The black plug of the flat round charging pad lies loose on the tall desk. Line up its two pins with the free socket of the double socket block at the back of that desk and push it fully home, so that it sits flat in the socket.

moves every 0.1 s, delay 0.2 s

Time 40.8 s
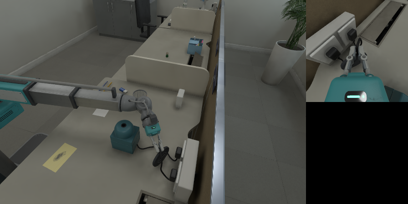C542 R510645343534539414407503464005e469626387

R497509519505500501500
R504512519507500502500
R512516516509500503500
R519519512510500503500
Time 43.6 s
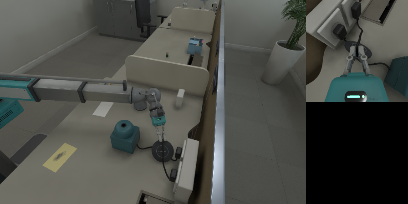C542 R515652359521553418403503477005e480625400

R505501503501504500500
R505501503501504500500
R505501502501504500500
R505502502501504500500
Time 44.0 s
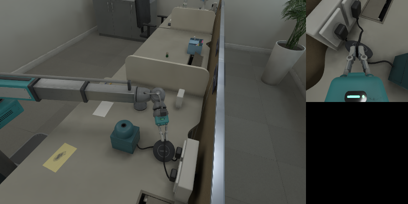C542 R517652360516554417401503483005e485625401

R505502503501504500500
R504502503502504500500
R504503502503504500500
R504504502503504500500
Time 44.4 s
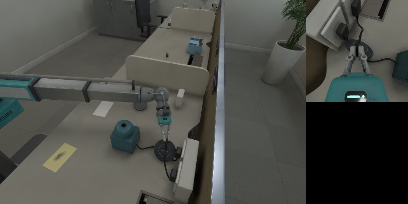C542 R519653361510556418401503490005e490625401

R504504502503503501500
R504504501503503501500
R503504501503504500500
R503504501503504500500
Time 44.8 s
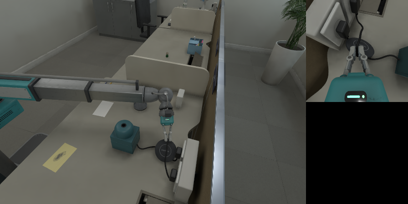C542 R521654361506559420400503495005e495625401

R503505501504503500500
R502506501504502500500
R502505502504502500500
R502505502504503500500
